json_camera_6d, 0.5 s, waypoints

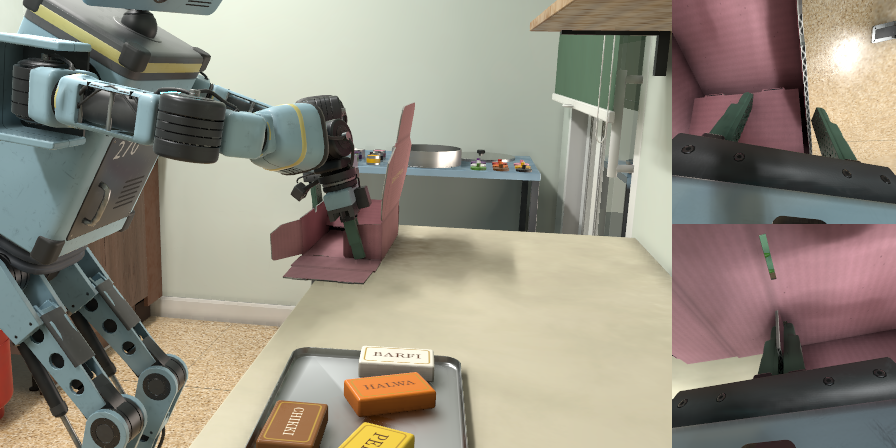R 42 50 1348, 28 95 15, 19 -21 96, 2. L -1 -21 1541, 12 98 18, -82 0 57, 70. Base. Camera 1168, 2 -98 -21
{"right": {"position": [0.042, 0.050, 1.348], "rotation": [-0.942, 0.237, 0.237, 0.190, -0.206, 0.960], "gripper": 0.002}, "left": {"position": [-0.001, -0.021, 1.541], "rotation": [-0.561, 0.220, -0.798, -0.819, -0.005, 0.574], "gripper": 0.070}, "base": [0.000, 0.000, 0.000]}

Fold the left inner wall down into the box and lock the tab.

{"right": {"position": [0.038, 0.065, 1.352], "rotation": [-0.956, 0.189, 0.225, 0.184, -0.211, 0.960], "gripper": 0.000}, "left": {"position": [0.021, -0.015, 1.568], "rotation": [-0.921, 0.353, -0.166, -0.201, -0.065, 0.977], "gripper": 0.070}, "base": [0.000, 0.000, 0.000]}
